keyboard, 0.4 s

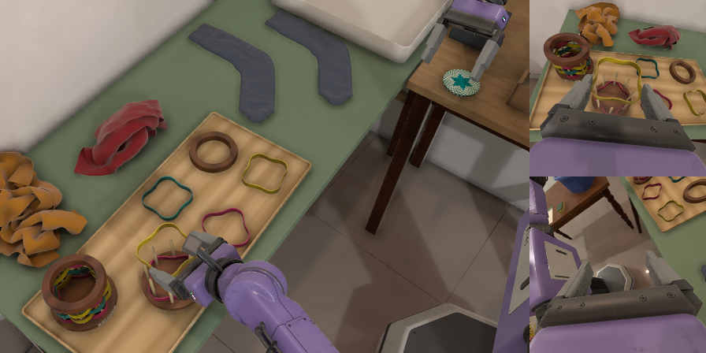R 384 704 768, -42 65 -64, -68 25 69, 94. L -115 847 424, -64 55 54, 65 0 76, 85. Camera 1796, 3 82 58, 100 -4 0

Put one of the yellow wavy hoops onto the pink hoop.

L> f8 x7
